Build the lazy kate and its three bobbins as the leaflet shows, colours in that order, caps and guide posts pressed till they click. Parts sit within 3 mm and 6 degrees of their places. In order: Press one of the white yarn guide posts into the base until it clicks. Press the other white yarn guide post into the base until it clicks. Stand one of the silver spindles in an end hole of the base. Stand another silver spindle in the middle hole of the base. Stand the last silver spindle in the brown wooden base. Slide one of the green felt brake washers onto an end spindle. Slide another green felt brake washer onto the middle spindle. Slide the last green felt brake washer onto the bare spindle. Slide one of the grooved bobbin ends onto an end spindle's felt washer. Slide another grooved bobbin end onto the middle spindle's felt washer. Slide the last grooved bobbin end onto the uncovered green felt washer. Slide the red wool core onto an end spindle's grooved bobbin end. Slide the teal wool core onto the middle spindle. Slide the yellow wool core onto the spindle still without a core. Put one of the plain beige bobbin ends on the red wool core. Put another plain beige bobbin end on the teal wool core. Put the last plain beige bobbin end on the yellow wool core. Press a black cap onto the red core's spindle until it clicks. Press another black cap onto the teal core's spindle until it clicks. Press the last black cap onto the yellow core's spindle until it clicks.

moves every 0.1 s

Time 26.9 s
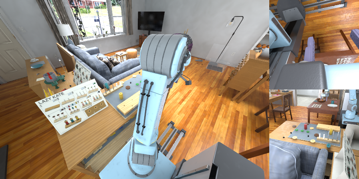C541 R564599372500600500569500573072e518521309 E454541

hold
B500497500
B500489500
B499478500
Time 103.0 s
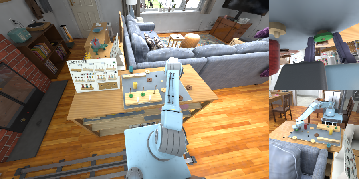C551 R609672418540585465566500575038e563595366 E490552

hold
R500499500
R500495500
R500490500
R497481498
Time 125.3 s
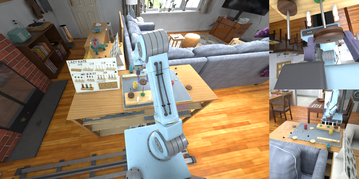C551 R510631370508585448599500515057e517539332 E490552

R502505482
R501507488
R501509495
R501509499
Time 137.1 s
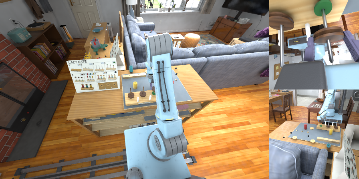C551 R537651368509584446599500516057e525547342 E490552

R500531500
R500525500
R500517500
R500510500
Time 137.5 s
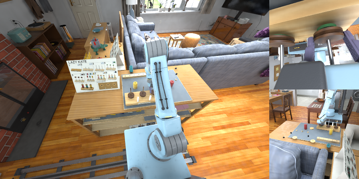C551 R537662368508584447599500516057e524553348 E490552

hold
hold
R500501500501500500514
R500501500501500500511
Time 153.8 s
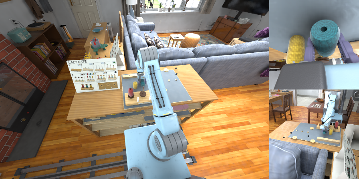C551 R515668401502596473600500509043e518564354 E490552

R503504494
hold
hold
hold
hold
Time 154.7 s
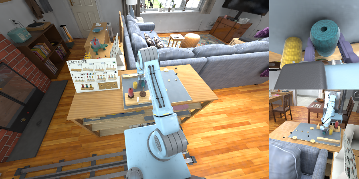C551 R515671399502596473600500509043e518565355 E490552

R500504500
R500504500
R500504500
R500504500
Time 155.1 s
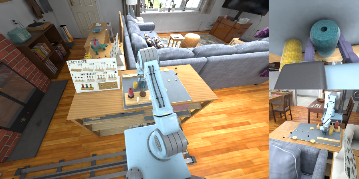C551 R515673399502596473600500509043e518566355 E490552

R500504500
R500500500
hold
hold
hold
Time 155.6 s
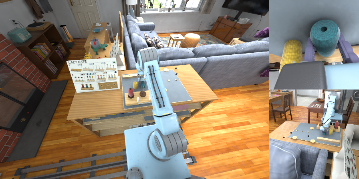C551 R515673399502596473600500509043e518566355 E490552

hold
hold
R500500500500500500514
R501500500500500500513
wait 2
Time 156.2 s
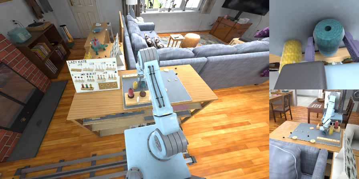C551 R516673399502596473600500509056e518566355 E490552

hold
R499500500499500500500
R498500500497500500500
R497500500494500499500
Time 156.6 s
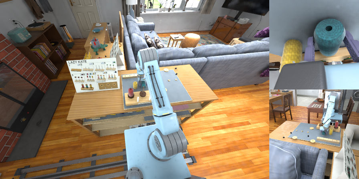C551 R515673399503596471600500509056e518567356 E490552

R498499501490500499500
R500499501485500499500
R501499501482500499500
R500499501481500498500
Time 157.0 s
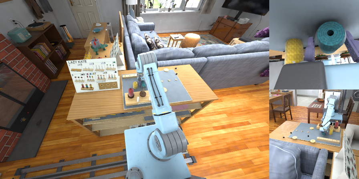C551 R515672400504588452600500509056e518576360 E490552

R499499501481500498500
R499499501482500499500
R500499501484499499500
R500499500488499499500
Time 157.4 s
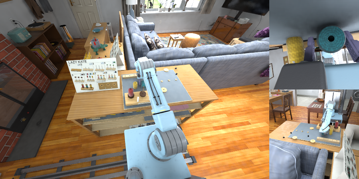C551 R515671400507572431600500510056e519592366 E490552

R499500500492500500500
R499499500496501500500
hold
R500500500499500500500
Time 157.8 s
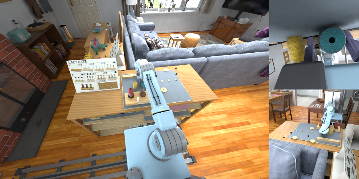C551 R515671400507567426600500509056e520597367 E490552

hold
hold
R503500499
R505500499
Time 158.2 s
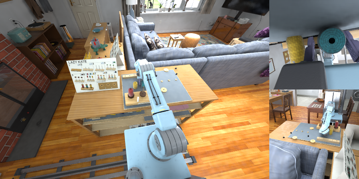C551 R515671400507567426600500509056e520598367 E490552

R506500500500499500500
R505500500
hold
hold
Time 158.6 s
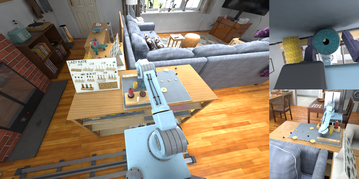C551 R517671400507567426599500510056e521597368 E490552

R500500500500500500478
hold
hold
hold
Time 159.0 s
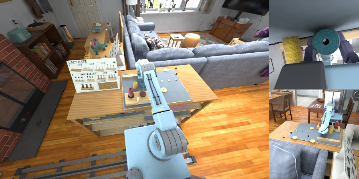C551 R517671400507567426599500510043e521597368 E490552

R500499500
R500495500
R500488500
R500479499501501500500
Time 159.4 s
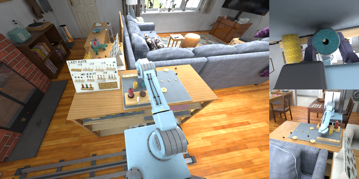C551 R517669400507567426599500510043e521595367 E490552

R499472498503501500500
R499474497507502500500
R498480496511504500500
R497484495514506501500
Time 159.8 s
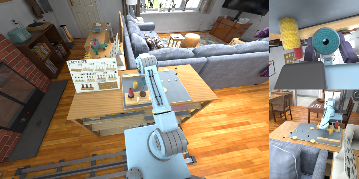C551 R517659399505574432600500506043e521581363 E490552

R496484494517507501500
R496485493518508500500
R497485493518508499500
R497485493518507499500
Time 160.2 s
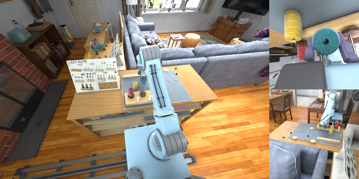C551 R515652396498589454600500495043e520561352 E490552

R497485493517507498500
R497486493517507497500
R497486492517507497500
R497485491517507497500
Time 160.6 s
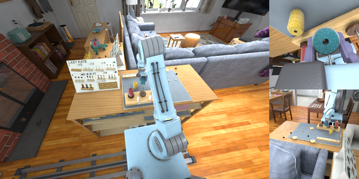C551 R514646393497598478599500484043e517546339 E490552

R497485492518507497500
R497485492518507496500
R498485491517507495500
R497486491516507495500
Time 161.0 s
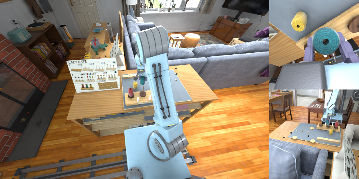C551 R512640389501600505596500473043e514535325 E490552

R497486491517507495500
R498485490517507494500
R498485489516507493500
R498486490516507493500
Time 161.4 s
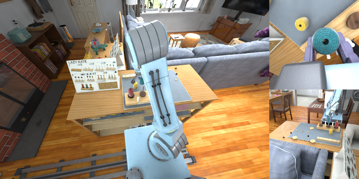C551 R511633385511595528593500463043e507529310 E490552

R498487490516507493500e472498467
R498488489515507493500e470501468
R498488489514507492500e467506468
R498489489512507492500
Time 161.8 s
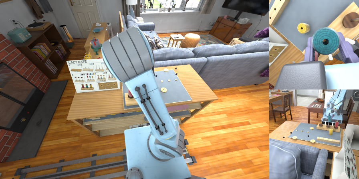C551 R511628380524585547589500454043e495529296 E490552

R497488487512506493500
R496490487510505495500
R497494487506503497500
R498498491
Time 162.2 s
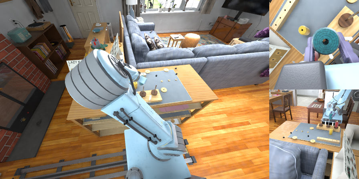C551 R509624374534575556585500448043e482534283 E490552

hold
hold
hold
hold
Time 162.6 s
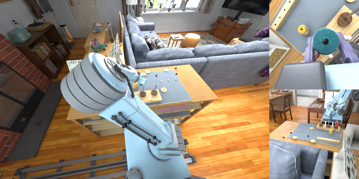C551 R509624373534575556585500448043e481534282 E490552

R504500498
R509501495
R512504493
R512506493
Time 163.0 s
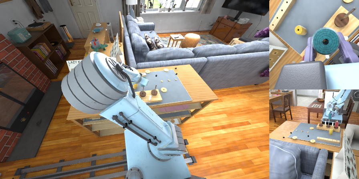C551 R513625371534575556585500448043e482534282 E490552

R508507496
R503508499
R500510500
R500513500
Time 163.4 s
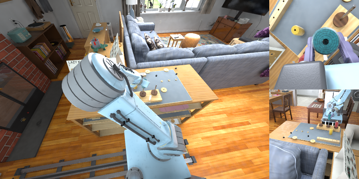C551 R514629371534575556585500448043e480535283 E490552

R500521499
R500529500
R500534500
R500535500500500499500
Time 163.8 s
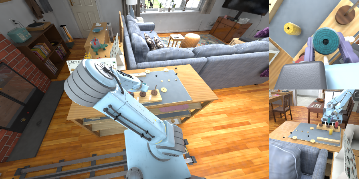C551 R514642370535575556585500448043e473543290 E490552

R500529500
R500523499500500500500
R500515499
R500509500
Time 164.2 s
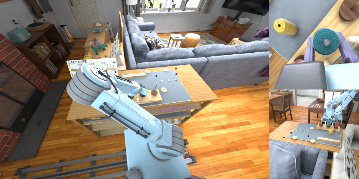C551 R514651370535575557585500448043e466552296 E490552

R500504500
hold
hold
hold
R500500500500500500515
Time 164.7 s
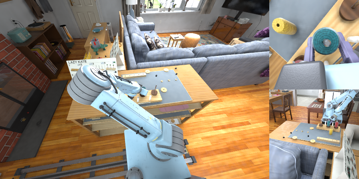C551 R514652370535575556585500448043e466552297 E490552

R500500500500500500511
hold
hold
R499497500
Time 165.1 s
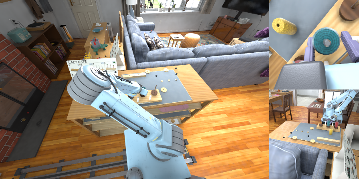C551 R514651370535575556585500448054e466552297 E490552

R499493501
R499484501
R499473501
R498470501500499501500
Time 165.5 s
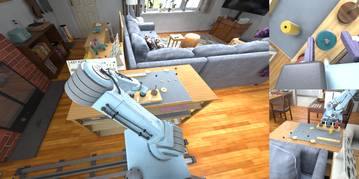C551 R514643371535575556585500448054e470547293 E490552

R497476504499498501500
R495485507497495502505
R493494509494491503500
R492500511492487504500
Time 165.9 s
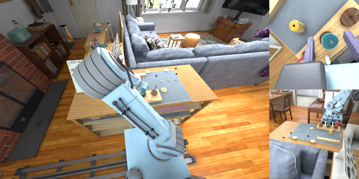C551 R511637374526580555590500457059e481537293 E490552

R490502512491485504500
R490503511490485503500
R491503509491486503500
R492503509491487503500
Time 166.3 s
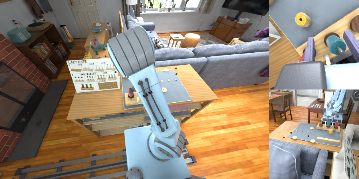C551 R507639378511588547597500478059e499530303 E490552

R492504509491487502500e536494524
R492504509491487501500e531498523
R491505509490486501500e529501524
R492505509489485501500e529504525
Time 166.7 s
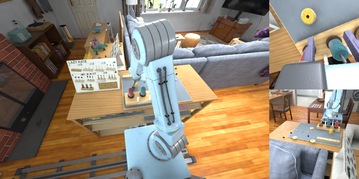C551 R503641382502594535600499498059e512529314 E490552

R491507509489484501500e526507525
R492507509489484500500
R492508509489484499500
R493508509490485498500
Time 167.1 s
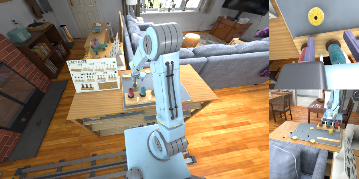C551 R500644386496598519598500521059e522532324 E490552

R493508508490485498500
R494509508490485497500
R495509507491486497500
R495509507492488497500
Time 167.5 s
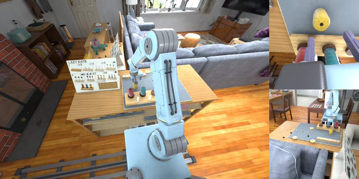C551 R498647389498600504591500542059e524539333 E490552

R496509506495491498500
R496509505497495498500
R498506503
hold
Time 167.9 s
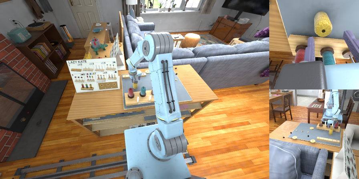C551 R496650391500600500588500548059e522543338 E490552

R500501500500500500500
hold
hold
hold
R500503500
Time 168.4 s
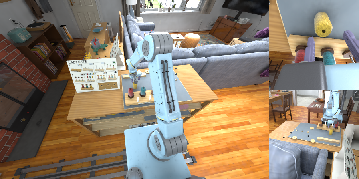C551 R496651391500600500588500548059e522543338 E490552

R500508501
R500516501
R499521501
R499523500
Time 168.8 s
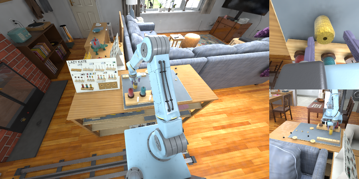C551 R496658392500600500588500548059e521546341 E490552

R500520500
R501515500
R500509500
R500505500
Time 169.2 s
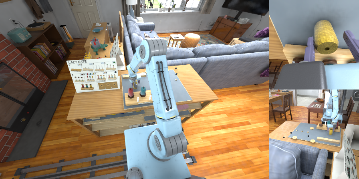C551 R496664392500600500588500548059e520550344 E490552

R501502501
R502500501
hold
hold
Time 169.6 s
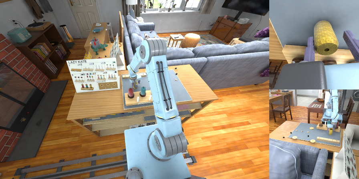C551 R497664392500600500588500548059e520551345 E490552

R500500500500500500475
hold
hold
hold
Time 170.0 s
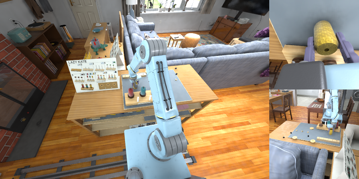C551 R497664392500600500588500548043e520551345 E490552

hold
hold
R500499500
R500495500
R500489499
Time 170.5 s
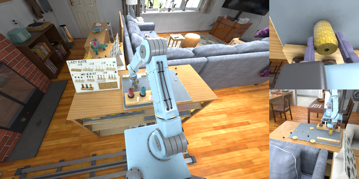C551 R497662392500600500588500548043e520550344 E490552

R504480498500501500500
R510472496500503500500
R519465492500506501500
R526461489500508500500
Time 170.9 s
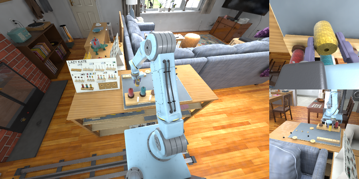C551 R502650389500600500591500542043e525542338 E490552

R532461487500509500500
R533464486499509500500
R535465485499509500500
R536466484500510500500
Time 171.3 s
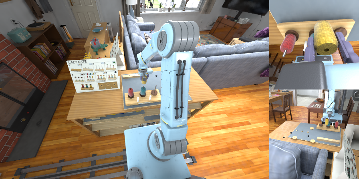C551 R517634383500600500596500529043e533531325 E490552

R538469484500510500500
R539471484500509500500
R535477486499507500500
R529483488499505500500
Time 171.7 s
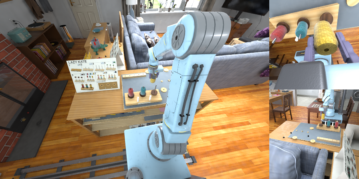C551 R533622377499600500599501517043e539524312 E490552

R522491491500503500500
R514497494
R506500497
hold
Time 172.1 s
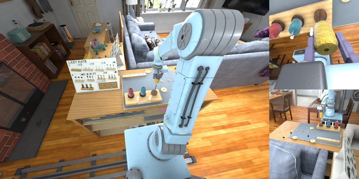C551 R538621374499600500599501515043e542522308 E490552

hold
hold
R500501496499500499500
R501502491
R501506490
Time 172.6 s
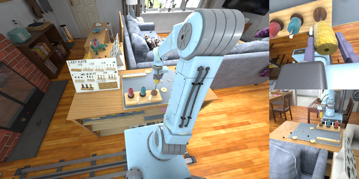C551 R538621372500600499599500515043e541522307 E490552

R502510492500501499500
R501510495
R500509498
R500510499
